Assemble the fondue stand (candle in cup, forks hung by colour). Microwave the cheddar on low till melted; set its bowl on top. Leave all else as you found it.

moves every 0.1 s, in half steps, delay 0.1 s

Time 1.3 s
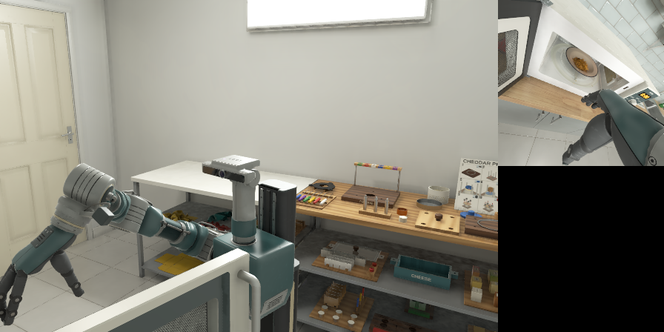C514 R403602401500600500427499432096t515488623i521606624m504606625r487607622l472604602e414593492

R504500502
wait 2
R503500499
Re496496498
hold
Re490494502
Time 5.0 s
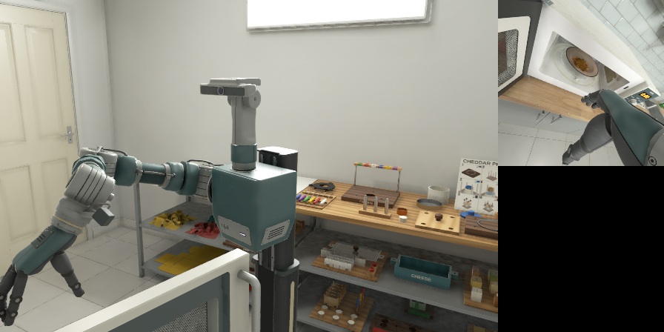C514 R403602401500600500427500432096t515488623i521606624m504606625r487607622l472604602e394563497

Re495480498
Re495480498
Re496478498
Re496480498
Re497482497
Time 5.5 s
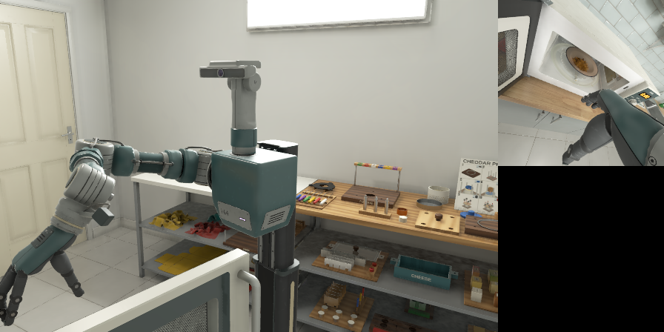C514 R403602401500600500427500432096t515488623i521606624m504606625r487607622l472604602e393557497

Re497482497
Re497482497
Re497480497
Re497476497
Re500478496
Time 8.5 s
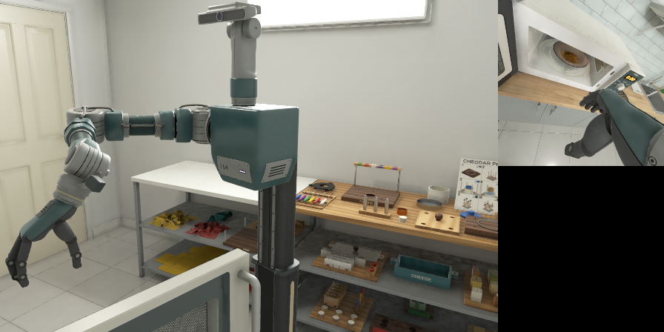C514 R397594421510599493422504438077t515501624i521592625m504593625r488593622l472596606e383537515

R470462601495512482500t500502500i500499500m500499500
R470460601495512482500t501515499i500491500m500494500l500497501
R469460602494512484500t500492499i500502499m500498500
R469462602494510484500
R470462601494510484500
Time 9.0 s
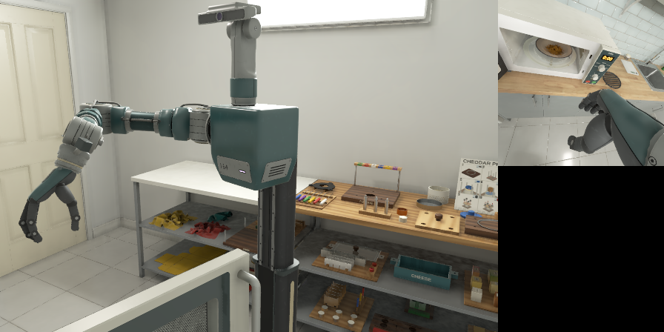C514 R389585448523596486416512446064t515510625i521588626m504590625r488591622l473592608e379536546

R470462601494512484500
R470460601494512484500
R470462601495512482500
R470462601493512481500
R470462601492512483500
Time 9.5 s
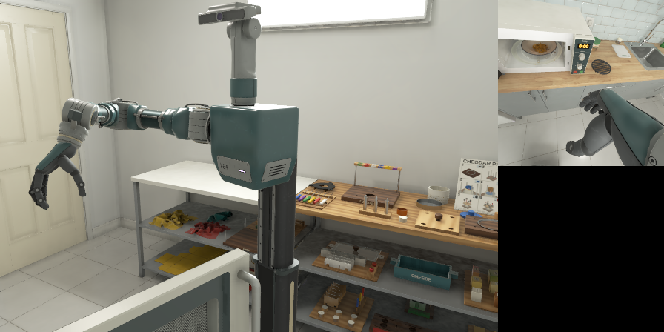C514 R381575474536590476414522454071t515504624i521590625m504590625r488591622l472592608e386536577

R470462601494512484500
R470462601494510484500
R471464592493510486500
R477470580495508487500
R490482546
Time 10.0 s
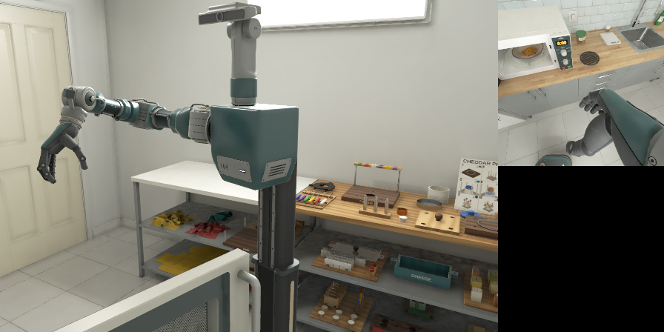C514 R373565500545583466413531461071t515504624i521590625m504590625r488591622l472592608e401539599

R498494514501502498500
hold
hold
R504498500500500500500
R504498502
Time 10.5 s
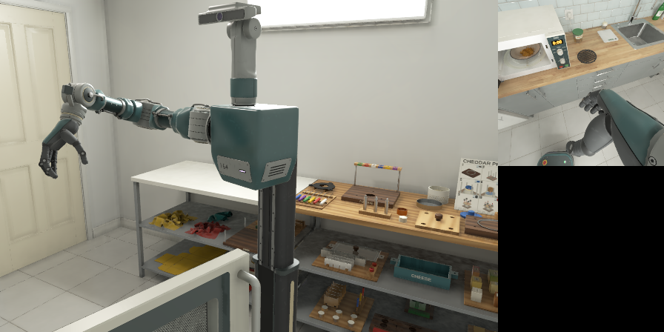C514 R372564503546582465413533463071t515504624i521590625m504590625r488591622l472592608e404539602

B500500499
B500500496
B501499492
B501499488
B502498483
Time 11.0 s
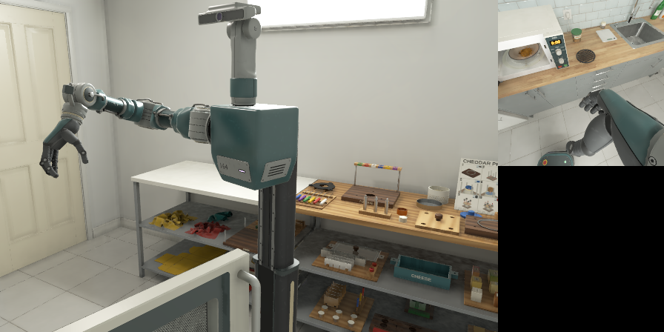C514 R371564505546582465413533464071t515504624i521590625m504590625r488591622l472592608e405539604

B502498479
B503498475
B503498471
B503497467
B503496463
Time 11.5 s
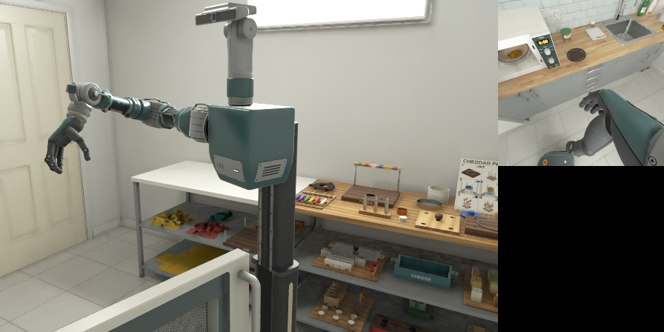C514 R368564517542582461410533472071t515504624i521590625m504590625r488591622l472592608e410539611

B503496459
B504496455
B505496452
B505495448
B505495445
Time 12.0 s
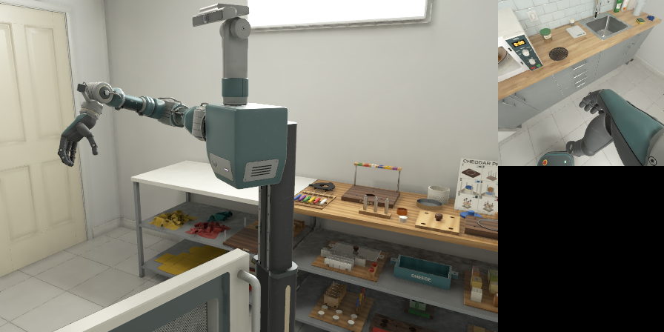C514 R366564538536582454407533486071t515504624i521590625m504590625r488591622l472592608e422539624

B505495441
B506495438
B506494435
B506493432
B506493429
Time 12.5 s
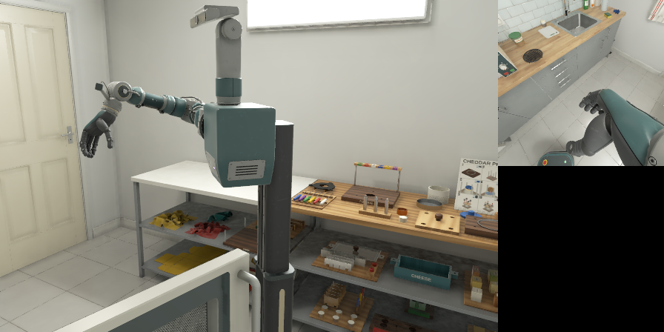C514 R369564568525582448406533507071t515504624i521590625m504590625r488591622l472592608e442539640

B507493426
B507493424
B507493422
B507493420
B508492418
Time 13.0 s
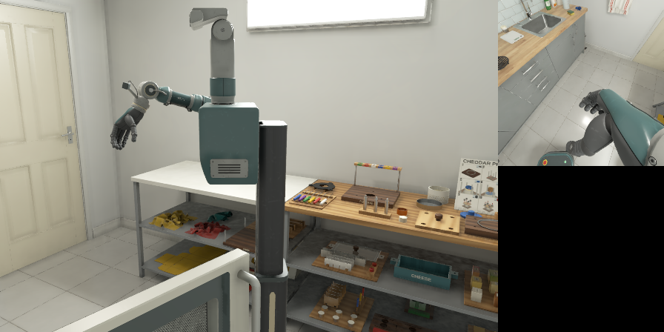C514 R382564604509582443411533533071t515504624i521590625m504590625r488591622l472592608e471539652

B508492416
B508492414
B507492413
B508492412
B508491411
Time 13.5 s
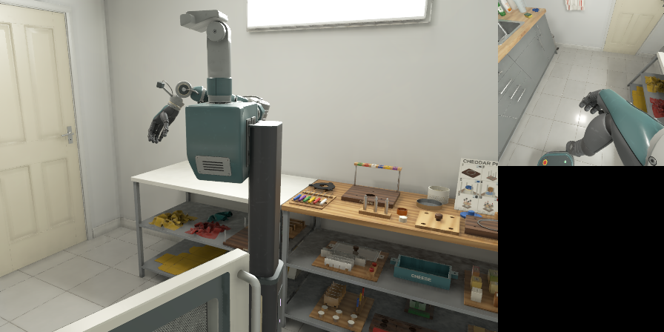C514 R407564637492582443426533558071t515504624i521590625m504590625r488591622l472592608e506539656

B508491410
B508491409
B508492409
B508492409
B508492409
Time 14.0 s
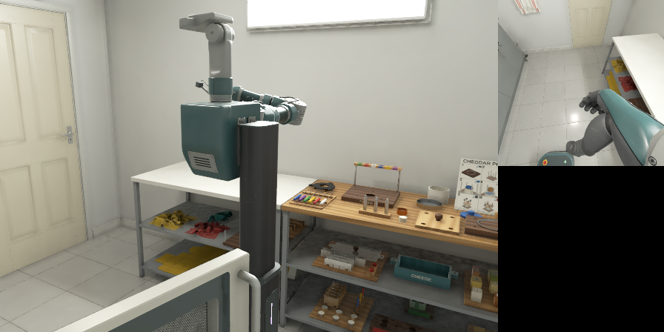C514 R444564663473582449449533579071t515504624i521590625m504590625r488591622l472592608e544539649

B508491409
B508491409
B508491410
B508492410
B508492412
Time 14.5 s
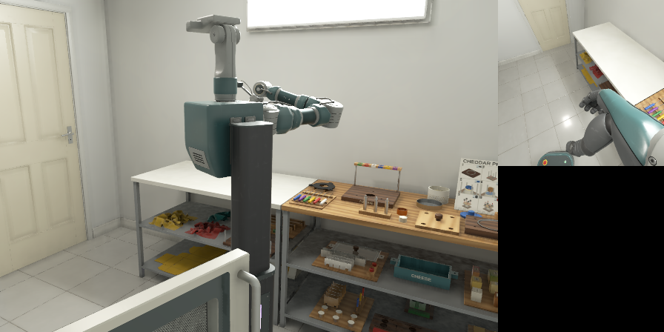C514 R487564675458582460477533592071t515504624i521590625m504590625r488591622l472592608e577539629

B508492413
B508492414
B507492415
B507492418
B507492420
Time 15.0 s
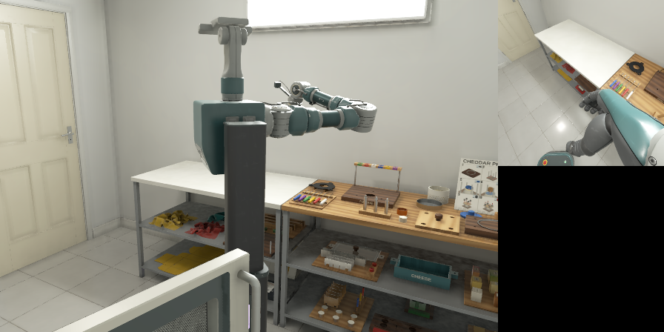C514 R530564673448582475507533594071t515504624i521590625m504590625r488591622l472592608e601539601

B507493422
B507493424
B507494426
B507494429
B506494432
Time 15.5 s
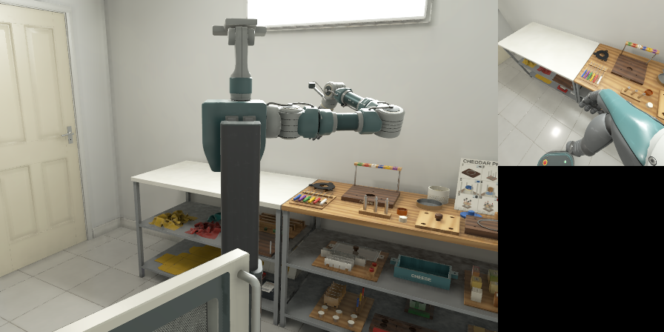C514 R565564660443582491533533589071t515504624i521590625m504590625r488591622l472592608e614539571

B506493435
B506494438
B506495441
B505495444
B505495447
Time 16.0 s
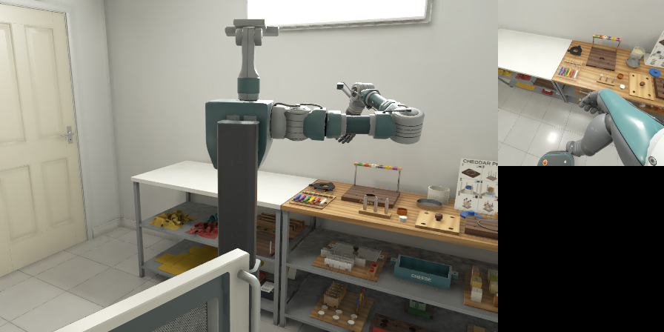C514 R591564643442582504552533579071t515504624i521590625m504590625r488591622l472592608e618539544

B504495451
B504496455
B504496459
B504497463
B503497467
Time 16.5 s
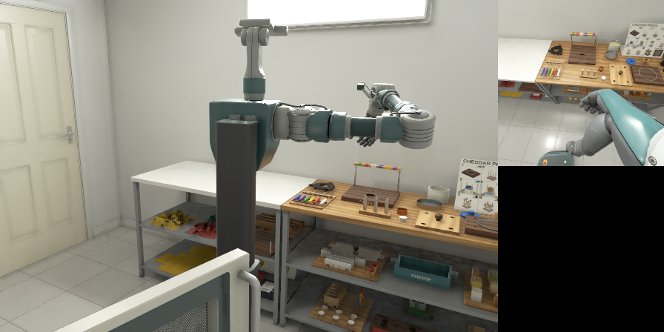C514 R607564626444582513564533569071t515504624i521590625m504590625r488591622l472592608e617539524

B502498471
B502498475
B502498479
B502498483
B501499487
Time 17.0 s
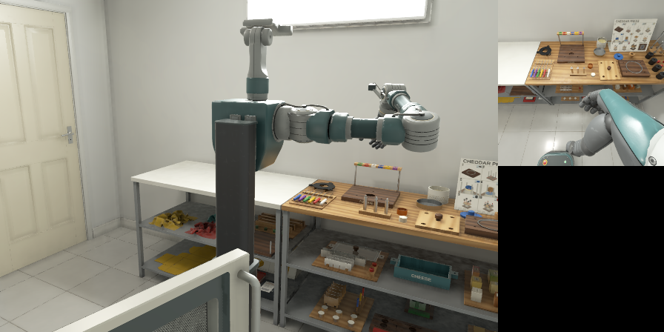C514 R615563616445582519571533563071t515504624i521590625m504590625r488591622l472592608e615539512

B501499492
hold
hold
hold
hold
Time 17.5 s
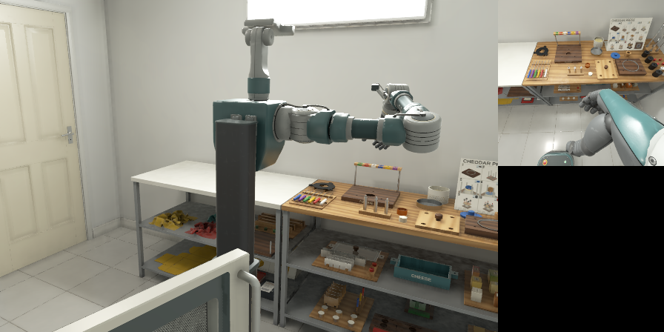C514 R616564614446582520572533561071t515504624i521590625m504590625r488591622l472592608e614539509

hold
R496500498
R496510498e499512497
R496528498e499530497
R496544500e499544497
R497552501e497546497
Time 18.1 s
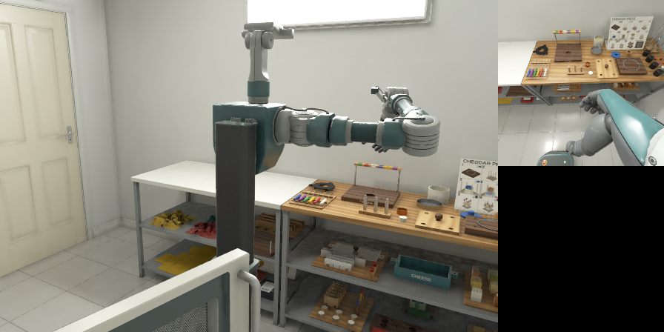C514 R616568614446582520572533561071t515504624i521590625m504590625r488591622l472592608e614542509

R496552498e498544495
R496546498e498542495
R496538498e499542497
R496538500e499542497
R496534500e500542500
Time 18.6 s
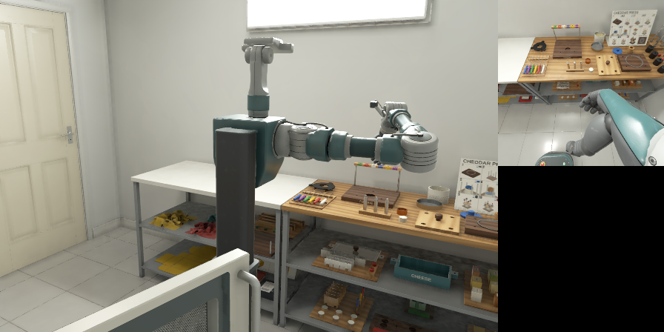C514 R616580614446582520572533561071t515504624i521590625m504590625r488591622l472592608e614553509

R496520498e500534500
hold
hold
hold
hold
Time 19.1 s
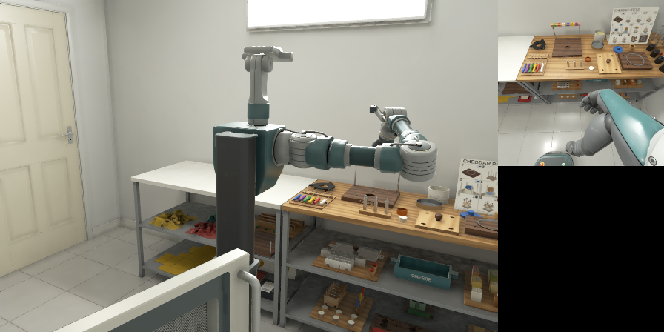C514 R616584613446582520572533561071t515504624i521590625m504590625r488591622l472592608e614560509

R498506499499500497500
R507530499495506491500
R517560497490512482500
R525580494487514476500
R527588493486516474500
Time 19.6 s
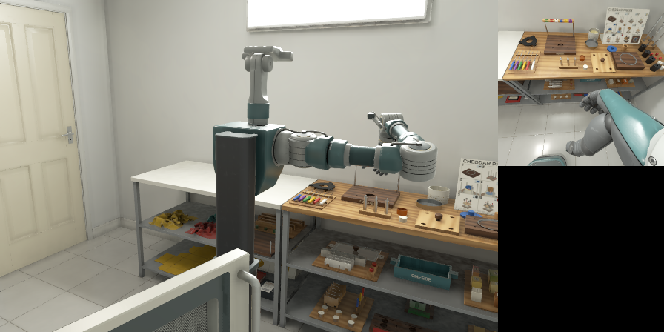C514 R619593613454587518578530556071t515504624i521590625m504590625r488591622l472592608e614560509

R527590494486516474500
R527592494486516474500
R527592494485516471500
R527592494485516471500
R527592494486516472500
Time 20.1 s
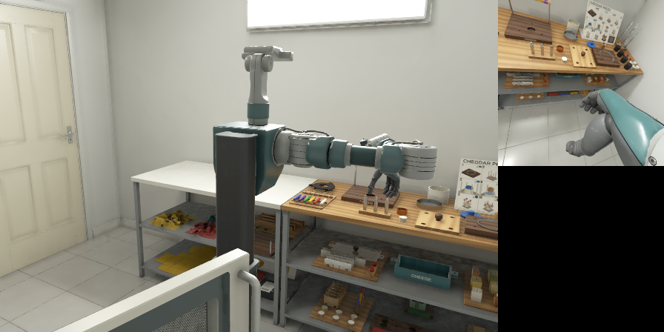C514 R628617611478597511590516540071t515504624i521590625m504590625r488591622l472592608e616561512

R528590495486518474500
R527582494487516475500
R521570496488512477500
R511542496493508486500
R501514498
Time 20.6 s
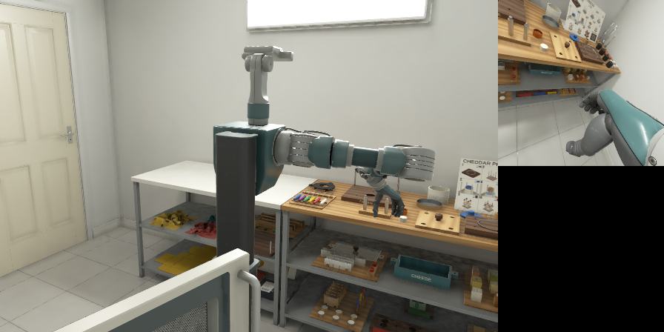C514 R636639610499600501596501527071t515504624i521590625m504590625r488591622l472592608e620565522

hold
hold
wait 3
R496498500
hold
hold
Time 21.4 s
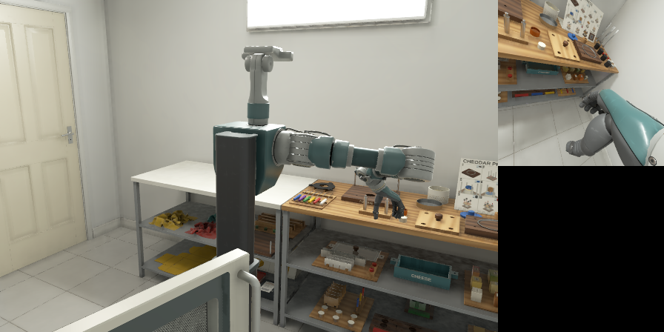C514 R636639610500600500597500526071t515504624i521590625m504590625r488591622l472592608e620566524

hold
B501500500
B505500500
B511500500
B517500500
B522500500
B527500500
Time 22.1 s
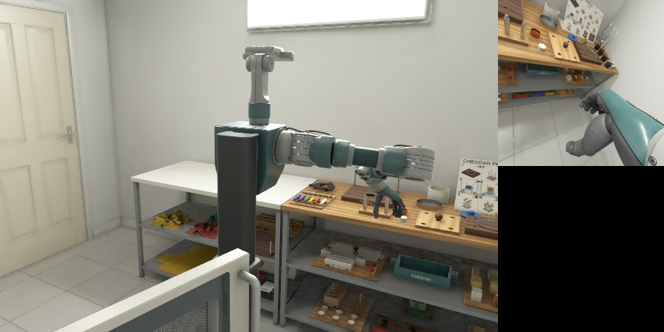C514 R638639613500600501597500526071t515504624i521590625m504590625r488591622l472592608e622566527

B533499500
B537499500
B542499500
B545500499
B549500499
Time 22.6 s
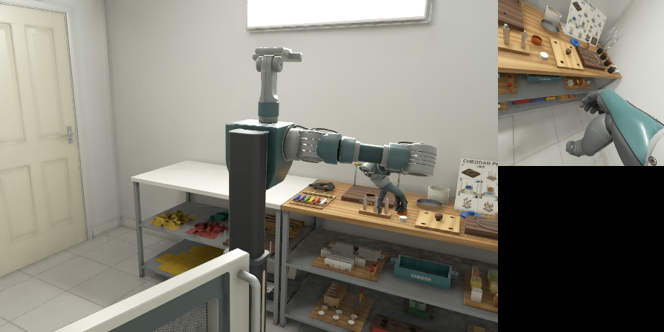C514 R647639628500600501597500526071t515504624i521590625m504590625r488591622l472592608e631566542

B552500500
B555499500
B557499500
B559499499
B560500500
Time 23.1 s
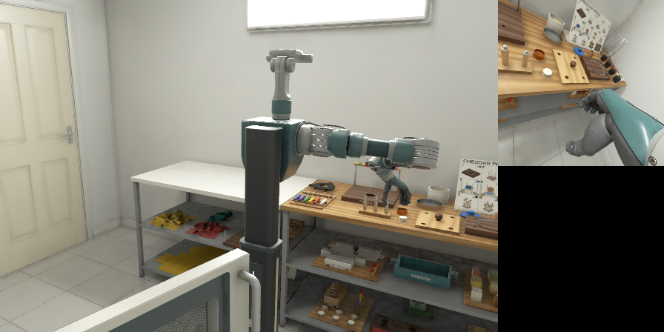C514 R662639652500600500597500526071t515504624i521590625m504590625r488591622l472592608e646566565

B561500500
B561500500
B561499499
B559499499
B558499500
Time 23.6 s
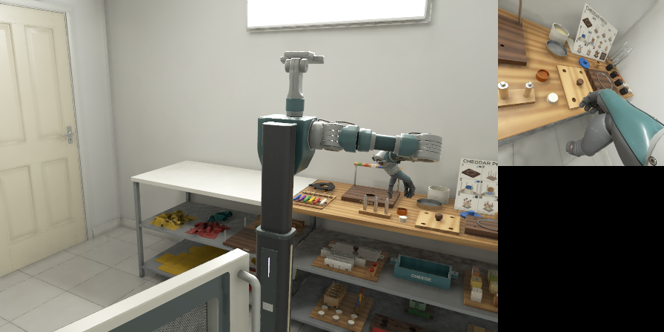C514 R678639679500600500597500526071t515504624i521590625m504590625r488591622l472592608e662566593

B556500500
B554500500
B550500499
B547499499
B543499500
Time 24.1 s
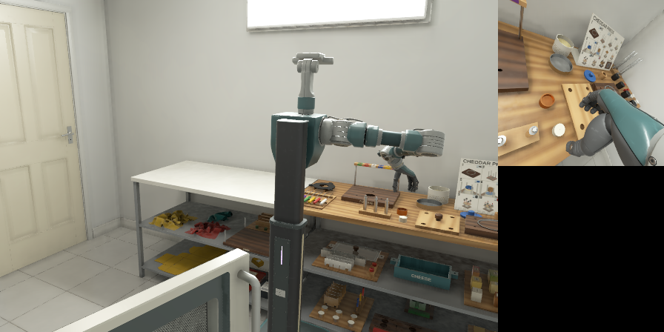C514 R693639704500600500597500526071t515504624i521590625m504590625r488591622l472592608e676566617

B539499500
B534500500
B529500499
B524500500
B519500500
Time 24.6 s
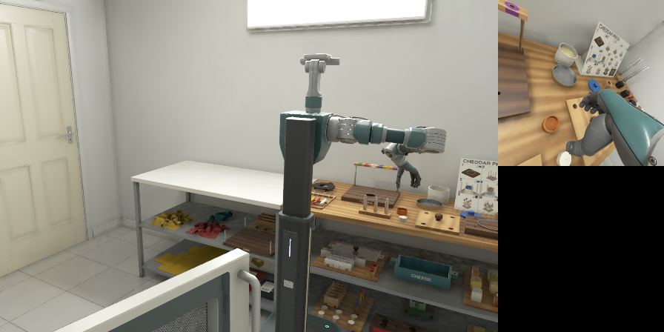C514 R703639720500600500597500526071t515504624i521590625m504590625r488591622l472592608e687566634

B514500500
B508500500
hold
hold
hold
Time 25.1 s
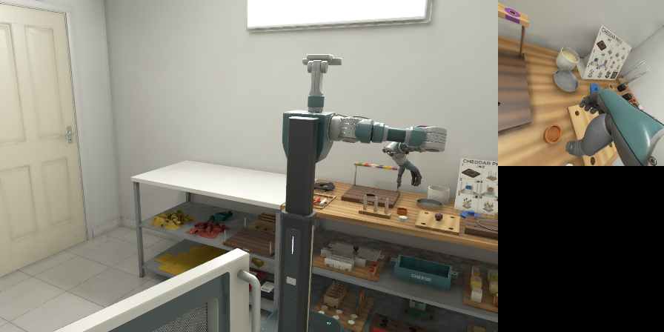C514 R706639726500600500597500526071t515504624i521590625m504590625r488591622l472592608e690566639

hold
hold
hold
hold
hold
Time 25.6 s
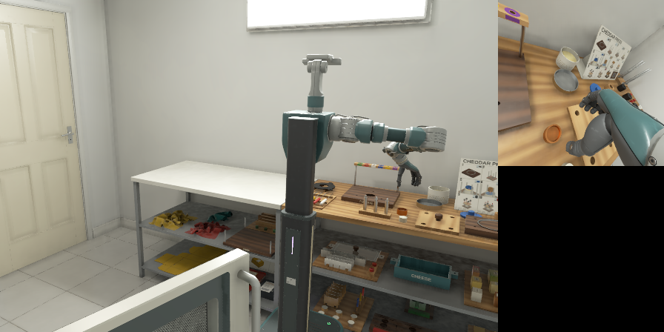C514 R706639726500600500597500526071t515504624i521590625m504590625r488591622l472592608e690566639

R494530499
R493562501
R490584502
R490586502
R491582500
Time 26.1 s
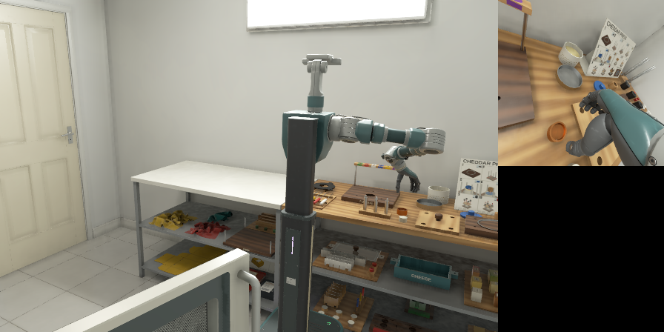C514 R706650726500600500597500526071t515504624i521590625m504590625r488591622l472592608e691569643

R494568499
R495540498
R496514498
hold
hold
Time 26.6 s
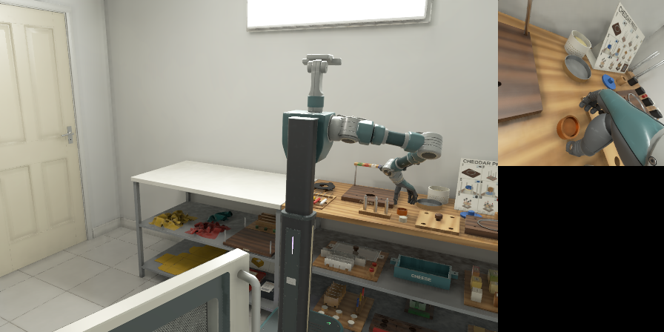C514 R705664726500600500597500526071t515504624i521590625m504590625r488591622l472592608e691575648

hold
R498520499
R498540499
R496548498
R497540501
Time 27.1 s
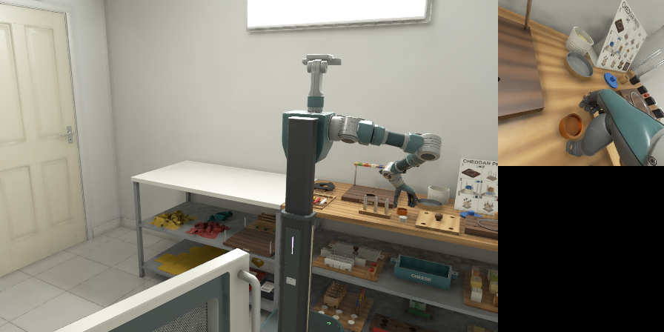C514 R705670726500600500597500526071t515504624i521590625m504590625r488591622l472592608e691576649

R496524498
hold
hold
hold
hold
hold
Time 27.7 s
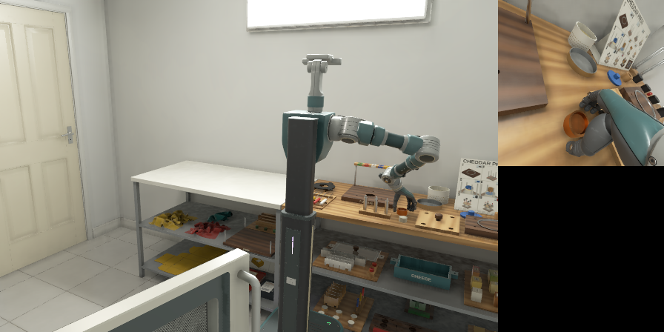C514 R704674726500600500597500526071t515504624i521590625m504590625r488591622l472592608e691579651

Rt500505500i500494500m500495500r500495500l500491501
hold
Ri500494500m500495500r500495500l500493501
Rt500504500i500494500m500495500r500495500l500494500
Rt500504500i500495500m500495500r500495500l500495500
Rt500504500i500495500m500495500r500495500l500495500
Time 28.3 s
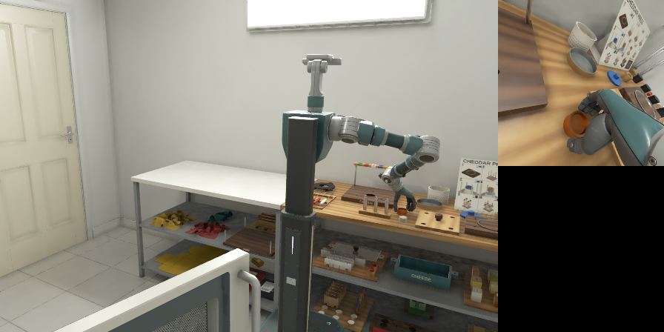C514 R704674726500600500597500526058t515509624i521582625m504583625r488584622l472581609e691579651

Rt500504500i500495500m500495500r500495500l500495500
Rt500504500i500495500m500495500r500495500l500495500
Rt500504500i500500501m500495500r500495500l500495500
Rt500499500i500501500m500495500r500495500l500495500
Rt500501500i500499500m500499500r500494500l500499500
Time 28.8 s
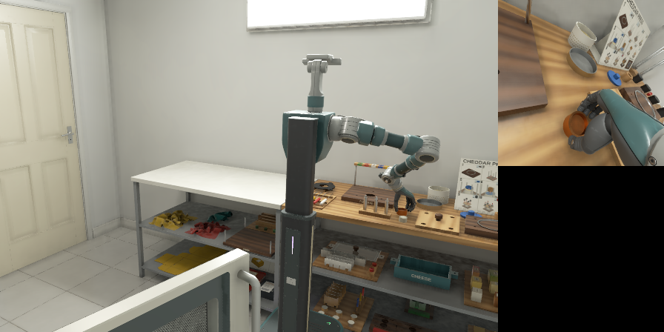C514 R704674726500600500597500526048t515514625i521577626m504576626r488576622l472573609e691579651

Rt500508499i500495499m500498499
Rt501516498i500492499m500498499
Rt501519497i500491499m500496499
R498478499m500495499
R497440501t501517497i499489498m500492498r500498500l500498500
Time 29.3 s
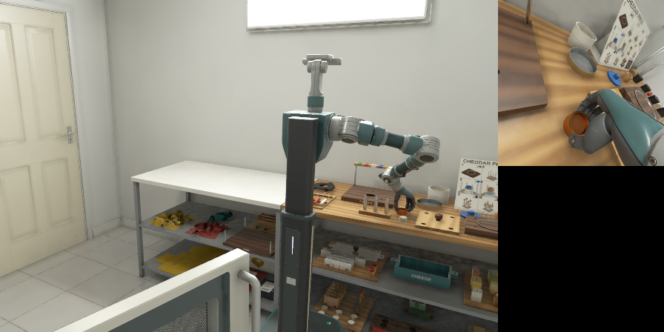C514 R704674726500600500597500526045t515516624i521576625m504576625r488571622l472573609e691579651

R498408505i499488498
R495394511
R485414533500504500500e505478509
R469454567500508500500e511498562
R461490596500512500500e511522602
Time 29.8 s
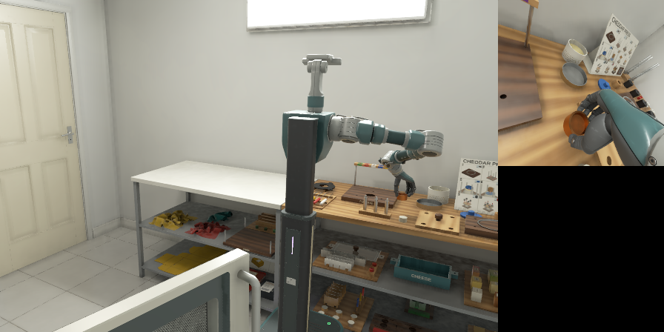C514 R703653731500600501597500524045t515516624i521576625m504576625r488569622l472571609e691572647

R457508606500512500500
R456514603500512500500
R457514599500514500500
R457514599500514500500
R456512603500512500500
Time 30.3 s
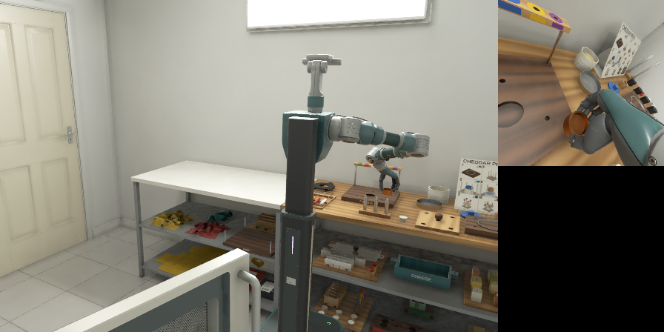C514 R693656758500600501599500512045t516516624i521576625m504576625r488569622l472571609e692580676

R456514603500512500500t500517497
R458512602501514498500
R462520588501512498500
R470534566501508498500
R482534536
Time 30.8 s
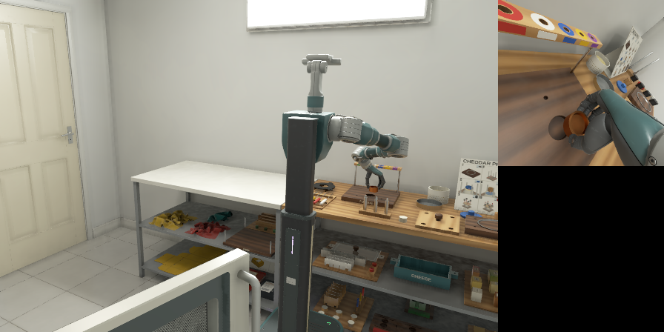C514 R683661784500600500600500501045t515516624i521576625m504576625r488569622l472571609e681587704

R492516512
R497502501
hold
hold
hold
R496500498
